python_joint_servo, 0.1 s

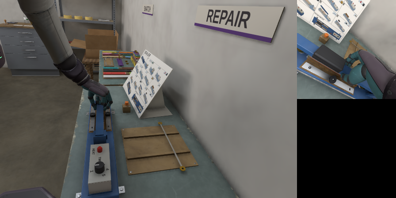R joints 31 68 44 121 35 -49 -58, 483 70 114, -1 -1 -100, 100 -1 -1, 22, tips 15 29 124, 23 66 125, 6 66 125, -10 40 62, -21 40 56. Torso joints 847. Base. Camera 497 -621 511, 25 86 -45, 97 -24 8
arm.servo_j([0.534, 1.195, 0.761, 2.117, 0.607, -0.856, -1.019])
arm.gripper.move(0.022)
arm.move_thumb(0.015, 0.029, 0.124)
arm.move_index(0.023, 0.066, 0.125)
arm.move_middle(0.006, 0.066, 0.125)
arm.move_ring(-0.010, 0.040, 0.062)
arm.move_little(-0.021, 0.040, 0.056)
torso.move(0.847)
base.move(0.000, 0.000, 0.000)

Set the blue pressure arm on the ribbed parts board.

arm.servo_j([0.551, 1.107, 0.795, 2.154, 0.666, -0.824, -1.029])
arm.gripper.move(0.008)
arm.move_thumb(0.018, 0.056, 0.114)
arm.move_index(0.022, 0.051, 0.121)
arm.move_middle(0.006, 0.053, 0.120)
arm.move_ring(-0.010, 0.040, 0.060)
arm.move_little(-0.021, 0.040, 0.054)
